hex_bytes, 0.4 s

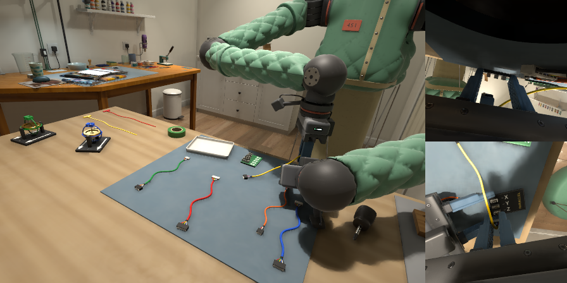R 246 284 519, 1 100 0, 17 0 98, 11. L 237 324 511, 15 47 87, -99 0 17, 44. Camera 338, 3 43 90, 100 -6 0

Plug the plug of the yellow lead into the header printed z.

7F37FB87E7E5853801FFF8058037FE800800800B0D
